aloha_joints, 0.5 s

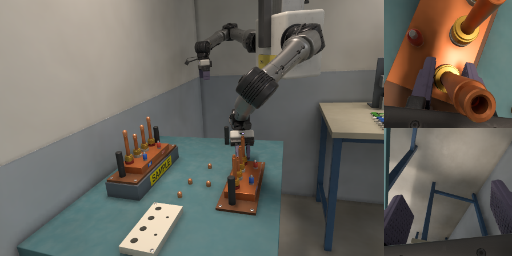R joints 5 103 -12 138 -87 76 -135, 308 -398 323, 0 0 -100, 0 -100 0, 94. L joints 71 35 -127 123 44 -103 -2, 321 261 73, 19 62 -77, 96 -29 0, 30. Torso joints 500. Base. Camera 675 1197 519, -16 -94 -30, -98 19 -8
[1.234, 0.616, -2.216, 2.143, 0.774, -1.792, -0.039, 0.32, 0.079, 1.792, -0.216, 2.402, -1.518, 1.318, -2.350, 1.00, 0.500, 0.000, 0.000, 0.000]

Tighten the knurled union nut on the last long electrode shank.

[1.206, 0.892, -2.398, 2.320, -0.139, -1.402, -0.963, 0.22, 0.083, 1.796, -0.222, 2.400, -1.518, 1.315, -2.353, 1.00, 0.500, 0.000, 0.000, 0.000]
